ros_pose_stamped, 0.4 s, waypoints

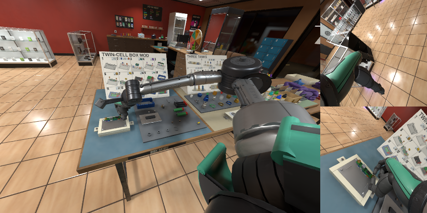R 534 -195 35, 5 1 -100, 100 -4 5, 4, tips 18 34 105, 19 60 108, 7 45 72, -9 41 65, -21 40 59. L 477 360 297, 0 0 -100, -85 -53 0, 96, tips 15 12 123, 21 -106 124, 4 -106 125, -13 -107 122, -28 -104 102. Base. Head -40 30. Camera 130 -58 400, 59 -56 -59, -64 -76 9
right_pose: {position: {x: 0.5342, y: -0.1945, z: 0.0346}, orientation: {x: 0.721, y: 0.692, z: 0.021, w: 0.017}}
right_gripper: {position: 0.0036}
right_thumb: {thumb_x: 0.0183, thumb_y: 0.0337, thumb_z: 0.1053}
right_index: {index_x: 0.0193, index_y: 0.0602, index_z: 0.1078}
right_middle: {middle_x: 0.0068, middle_y: 0.0445, middle_z: 0.0721}
right_ring: {ring_x: -0.0094, ring_y: 0.0408, ring_z: 0.0653}
right_little: {little_x: -0.0211, little_y: 0.0402, little_z: 0.0587}
left_pose: {position: {x: 0.4772, y: 0.3596, z: 0.2974}, orientation: {x: -0.875, y: 0.484, z: -0.001, w: 0.000}}
left_gripper: {position: 0.0960}
left_thumb: {thumb_x: 0.0151, thumb_y: 0.0120, thumb_z: 0.1231}
left_index: {index_x: 0.0211, index_y: -0.1057, index_z: 0.1242}
left_middle: {middle_x: 0.0040, middle_y: -0.1062, middle_z: 0.1253}
left_ring: {ring_x: -0.0125, ring_y: -0.1069, ring_z: 0.1215}
left_little: {little_x: -0.0281, little_y: -0.1044, little_z: 0.1022}
base: {forward: 0.0000, left: 0.0000, turn_left: 0.000}
head: {pan: -0.704, tilt: 0.522}

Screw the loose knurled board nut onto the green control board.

right_pose: {position: {x: 0.5347, y: -0.1944, z: 0.0348}, orientation: {x: 0.721, y: 0.692, z: 0.022, w: 0.017}}
right_gripper: {position: 0.0000}
right_thumb: {thumb_x: 0.0095, thumb_y: 0.0373, thumb_z: 0.1053}
right_index: {index_x: 0.0263, index_y: 0.0542, index_z: 0.1069}
right_middle: {middle_x: 0.0068, middle_y: 0.0445, middle_z: 0.0713}
right_ring: {ring_x: -0.0094, ring_y: 0.0408, ring_z: 0.0654}
right_little: {little_x: -0.0204, little_y: 0.0403, little_z: 0.0579}
left_pose: {position: {x: 0.4776, y: 0.3601, z: 0.2974}, orientation: {x: -0.875, y: 0.484, z: -0.001, w: 0.000}}
base: {forward: 0.0001, left: 0.0000, turn_left: 0.000}
head: {pan: -0.694, tilt: 0.525}
